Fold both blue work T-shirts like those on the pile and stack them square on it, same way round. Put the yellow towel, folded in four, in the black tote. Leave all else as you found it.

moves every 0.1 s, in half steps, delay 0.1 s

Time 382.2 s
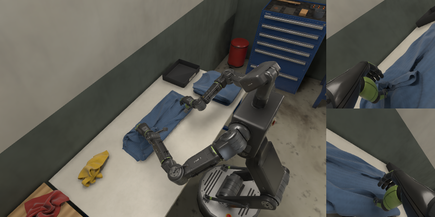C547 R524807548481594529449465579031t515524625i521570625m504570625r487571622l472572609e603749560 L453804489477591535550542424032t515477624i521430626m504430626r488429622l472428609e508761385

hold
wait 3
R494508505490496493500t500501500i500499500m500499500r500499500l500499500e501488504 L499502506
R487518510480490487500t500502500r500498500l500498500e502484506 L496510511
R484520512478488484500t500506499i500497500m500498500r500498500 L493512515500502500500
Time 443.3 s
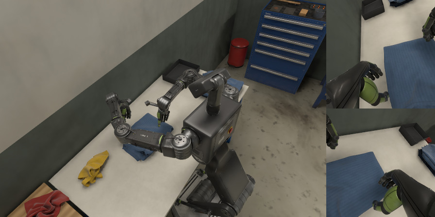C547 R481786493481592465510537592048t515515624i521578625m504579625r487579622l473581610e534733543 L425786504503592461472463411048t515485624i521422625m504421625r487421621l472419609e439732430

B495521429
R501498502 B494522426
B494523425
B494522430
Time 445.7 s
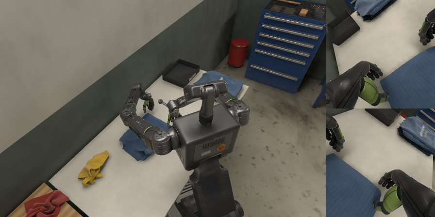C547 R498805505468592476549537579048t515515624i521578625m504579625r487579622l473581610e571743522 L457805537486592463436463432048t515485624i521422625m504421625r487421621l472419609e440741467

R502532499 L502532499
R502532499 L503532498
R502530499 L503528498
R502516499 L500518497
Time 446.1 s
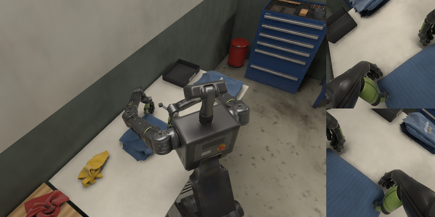C547 R498813506468592476549537579048t515515624i521578625m504579625r487579622l473581610e571747520 L458813537486592463436463432048t515485624i521422625m504421625r487421621l472419609e442745467

R503504498
L502496499
hold
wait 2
R500498497t500503500i500498500m500499500r500494500l500494500 L499498496t500497500i500501500m500501500r500502500l500502500
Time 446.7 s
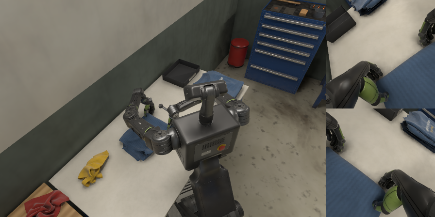C547 R498814505468592477549537579048t515515624i521578625m504579625r487579622l473581610e571748520 L458814537486592463436463432048t515485624i521422625m504421625r487421621l472419609e443746467

R498500497t501508500i500496500m500498500 L498498494t500492500i500504500m500502500r500504500l500504500
R495500494t500503500i500499500m500499500 L498500491t500497500i500501500m500501500l500503500
R497500492t501508499i500496499m500497499r500497500l500497500 L498500491t500492499i500504500m500503500r500504500l500504500
R498500494t500499500i500499500m500499500r500498500 L500500493500500503500t500499500i500501500m500501500r500505500l500505500
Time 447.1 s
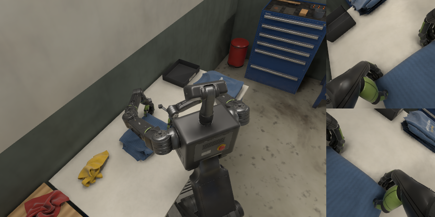C547 R497815505468592476549537579042t515520624i521576625m504578625r487573622l473575610e570748520 L457815536486592463436463432041t515480624i521424625m504423625r487424621l472422609e442746467

R499500496t500506500i500495500m500498500r500498500 L500500493t500493499i500505500m500502500l500504500
R499502496t501512498i500492499m500496500r500498500l500498500 Lt501487497i499508499m500504499r500503500l500503500
R500502497t501517496i500490498m500495499 L502500496t501484497i499509499m500505499r500502500l500502500
R500502500t501516496i499491498m500494499r500497500l500496500 L503502498t501487497i500508499m500506499r500503500l500503500
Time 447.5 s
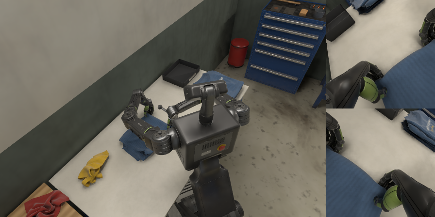C547 R496815504468592477549537579029t516528623i521570625m504574625r487571622l472573610e570749519 L456815536485592463437462432026t516470622i521431625m504426625r487429621l472427609e441746466

Ri499493499m500495499r500496500l500496500 Lt500491498i500506499m500505499r500504500l500504500
R502502499t500507498m500495499r500496500l500496500 L502500496t500494499i500506499m500505500r500505500l500505500
R502502499t500506499i500495500r500496500l500497500 L502500496t500495499i500505499m500504500r500504500l500504500
Rt501507498i500495499m500497500r500497500l500497500 Lt500495499i500505499m500504500r500504500l500504500
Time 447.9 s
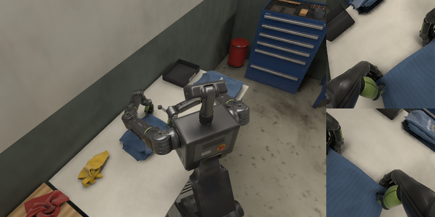C547 R496816504468592477549537579014t516537621i520564624m504568624r487567622l472569610e569749519 L457816535485592463437462432010t516460621i521437624m504433624r487434621l472432609e441747466

Ri500494499m500497500r500497500l500497500 L502500499t500494499i500505499m500504500r500503500l500503500
Rt501508498i500494499m500497500r500497500l500497500 Lt500494498i500505499r500503500l500503500
Ri500494499m500497500 Lt500494498i500506499m500503500r500503500l500503500
Rt501509498i500494499r500498500l500498500 L503498498t500493498i500507499m500503500r500503500l500503500
Rt501510497i500493498m500497500r500498500l500498500 Lm500503499
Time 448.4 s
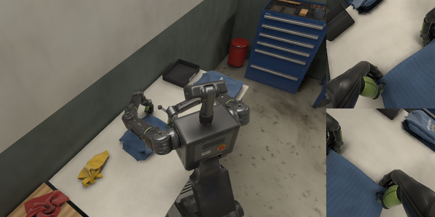C547 R496816504468592477549537579011t516538622i521562624m504565624r487563622l472565610e569749519 L457816535485592463437462432006t516458621i521439624m504436624r487438621l472436609e441747466

R502502499r500498500l500498500 Lt500492497i499507498m500503499r500502500l501502500
Rt501510497i500492498m500497500r500498500l500498500 Li499508498m500503499r500502500l501502500
Rr500498500 Lt501491497r500502500
Rt501511496m500497499l500498500
Rt501512496i499492498 Lm500503500r500501500l500501500
Rm501497499r500499500 Lt501490496i500508497r500501500l500502500
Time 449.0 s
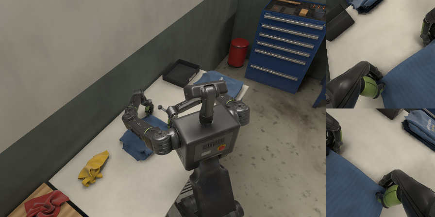C547 R496816504468592477549537579009t516538622i521561625m504562624r487559622l472561610e569749519 L457816535485592463437462432004t516458622i520440625m504439624r487442621l473440609e441747466

Li500509497m500503499
Ri500491498r500499500l500499500 Lm500503499r500501500
Rm500497499r500499500 Lr500501500
Ri500491497
Rt501513495i500491497m500496499r500499500
hold
Lt500489496m500503499
hold
R502498499l501499500 L502496499
R503486498503498498500r500499500 L500484497502498499500r500501500l500501500e492488499
R503472498t500513496 L498470497505498496500
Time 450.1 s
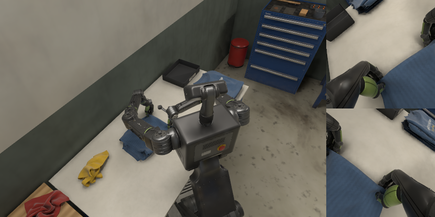C547 R496816504468592477549537579008t516538623i521560625m504562624r487558622l472559610e569749519 L457816535485592463437462432003t516458622i521440625m504440625r487444621l473442609e441747466

R502464496504498499500e492476506 L494462495505500496500t500490496
R503462498506498498500 L496460495504500495500
R502458496506498495500r500499500 L498456494504498495500
R500454497506498495500i499491497m500496499l500499500 L497450492506496495500
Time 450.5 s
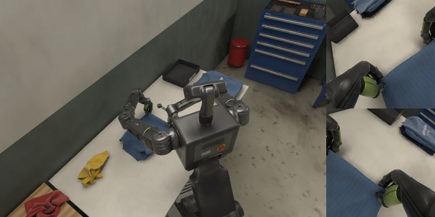C547 R497809504470593479548534581007t516538623i521560625m504561624r487557622l473559610e568745520 L456809535488593465436466431003t516458622i521440625m504440625r487445621l473443609e437744463

R498452497506496495500 L496450491506496495500
R499452496506496495500 L493450490506494495500
R499450496506498495500 L496450491505494494500
R499452496506498495500 L496452491505496494500
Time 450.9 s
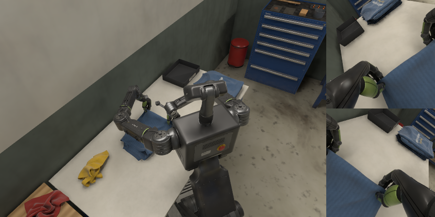C547 R496800504474595483548528583007t516539623i521560625m504561625r487556622l473558610e565740521 L454799534492595470437472427003t516458622i521440625m504440625r487445621l473443609e431740458

R499452496506498495500e486468501 L497452492506496495500
R500452497508498497500e486462501 L496450491506494495500
R502450503508494497500e488452501 L496448491506492495500
R505448506509492496500e491438502 L496448491508490494500
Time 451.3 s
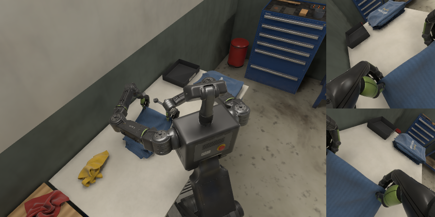C547 R496790503477596488547522585007t516539623i521561625m504561625r487556622l473558610e562733521 L453789532497597474439478424003t516458622i521440625m504440625r487445621l473443609e426737454

R507448510511490494500i500490497 L497446492511488494500
R507448510511490494500e495426496 L497446492511488494500
R507448510511492494500e496428495 L496448491510488493500e481482474
R507446510511492494500e501440494 L496448491510488493500t501491497
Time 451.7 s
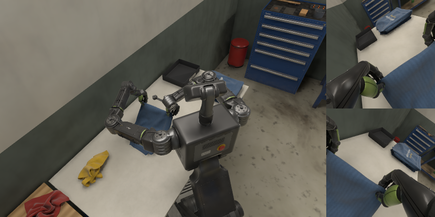C547 R496779506481598494542514590007t516539623i521561625m504561625r487556622l473558610e561719521 L452778531503598481445486418003t516458622i521440625m504440625r487445621l473443609e422734448

R506446511511490494500r500499500e500436490 L495444494510486493500
R506448511511490494500e502428486 L497446492510486493500
R506448508511490494500e503432483 L496446491511488494500
R507448510511490494500e508446487 L498448491511488494500
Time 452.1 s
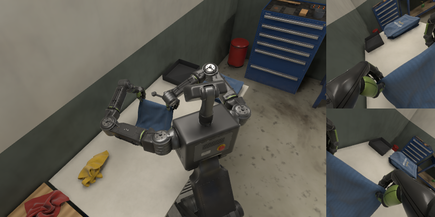C547 R497768508485599501536505593007t517539623i521560625m504561625r487556622l473558610e561704518 L451768530510599489453495412003t516458622i521440625m504440625r487445621l473443609e418730442

R510448517510488497500e517460493 L502448496509484496500
R515452527509488498500 L506452501508484497500
R517454533509486498500 L510454503508484497500t501490496
R515454534509484498500 L510454503508482497500
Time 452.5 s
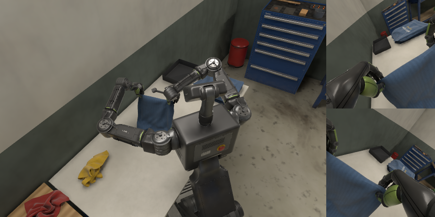C547 R499757512487599507528497596007t517539623i521560625m504561625r487556622l473558610e565695517 L450757529514599498463503407003t516458622i521440625m504440625r487445621l473443609e416727438

R514454532510484500500 L507452502510482497500
R514454529510486500500 L508452501510482497500
R514454529509486498500 L510454500509482498500
R515452531509486498500 L510452503509482498500
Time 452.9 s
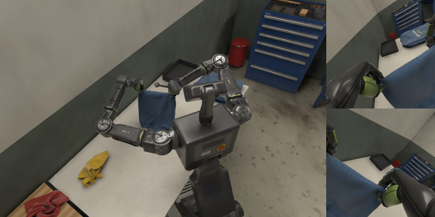C547 R501748520487598512517490598007t517539623i521560625m504561625r487556622l473558610e573690517 L452748531516599506476510404003t515457622i521440625m504440625r487445621l473443609e415725435

R515454531510486500500 L510454503509484498500
R515454531512484499500e539480496 L510452503509484498500
R515454531509484498500e538482494 L508454501509482498500
R515454531509486498500 L510454503510482497500
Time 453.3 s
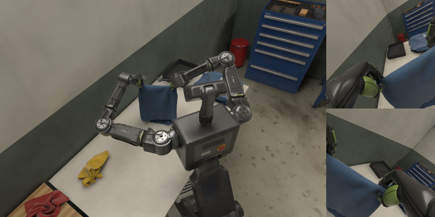C547 R504738527486597518505483598007t517539623i521560625m504561625r487556622l473558610e581686517 L453738532516598515488517402003t515457622i521440625m504440625r487445621l473443609e415721435

R517456533508486501500 L514456505509482498500
R516458535508484501500 L519456506507484500500e507474512
R517460537506484501500e544510505 L523458508506484501500
R517460537506484501500 L523460508506484501500
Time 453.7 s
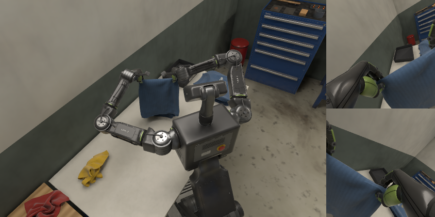C547 R506729535484596522494477597006t517539623i521560625m504561625r487556622l473558610e591684517 L455729533514596523501523403003t515457622i521440625m504440625r487445621l473443609e415717436

R517460537507486502500 L522460509506482501500
R516460535507486502500 L520460507507482502500
R516460535507484502500 L520458507507484502500
R515458537507484502500 L522458506506484501500
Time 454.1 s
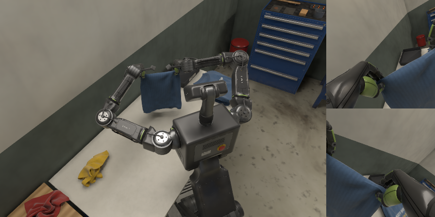C547 R509721543481595524484473595006t517539623i521560625m504561625r487555622l473558610e599686517 L459721536510595529514527405003t515457622i521440625m504440625r487445621l473443609e418712440

R516460538507486502500 L520460507506482501500
R517460537506484501500 L520460507507482500500
R516460535506484501500 L520460507507484500500
R515462534507486502500 L519462506506484501500
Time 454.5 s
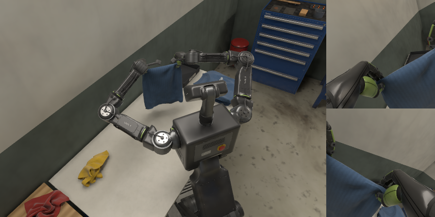C547 R512712552477594526473468591006t517539623i521560625m504561625r487555622l473558610e606687517 L463712538506594534526532409002t515457622i521440625m504440625r487445621l473443609e421707446

R509476518504492502500 L512476503504490502500
hold
hold
L499498496
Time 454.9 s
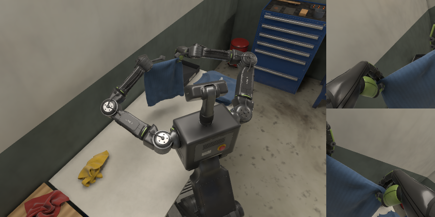C547 R514707557474593527467466588006t517539623i521560625m504561625r487555622l473558610e609688517 L466707540502593537532534412002t514457622i521440625m504440625r487445621l473443609e424704449

R500498497
hold
hold
hold
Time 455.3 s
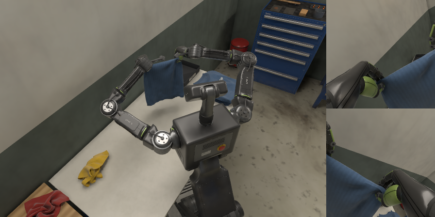C547 R514707557474593527467466588006t517539623i521560625m504561625r487555622l473558610e609688517 L466707539502593537532534412002t514457622i521440625m504440625r487445621l473443609e424704449

hold
hold
hold
hold
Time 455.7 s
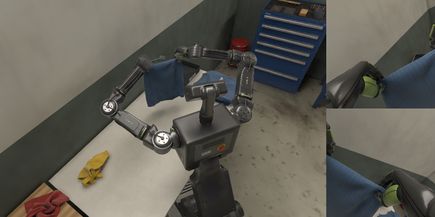C547 R514708557474593527468466588006t517539623i521560625m504561625r487555622l473558610e609688517 L466707540502593537532534412002t514457622i521440625m504440625r487445621l473443609e424704449

hold
hold
hold
hold
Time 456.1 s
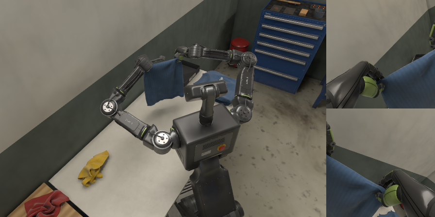C547 R514708557474593527468466588006t517539623i521560625m504561625r487555622l473558610e609688517 L466707540502593537532534412002t514457622i521440625m504440625r487445621l473443609e424704449

hold
hold
hold
hold
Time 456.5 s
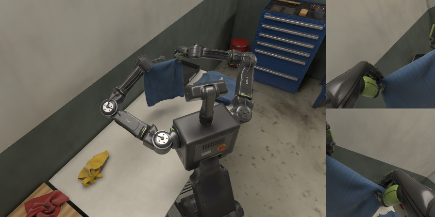C547 R514708557474593527468466588006t517539623i521560625m504561625r487555622l473558610e609688517 L466707539502593537532534412002t514457622i521440625m504440625r487445621l473443609e424704449

hold
hold
hold
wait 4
B500498501
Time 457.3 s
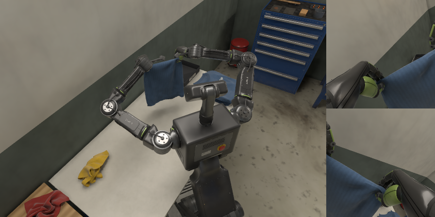C547 R514708557474593527468466588006t517539623i521560625m504561625r487555622l473558610e609688517 L466707539502593537532534412002t514457622i521440625m504440625r487445621l473443609e424704449

B499492503
B497484507
B495475511
B494467514
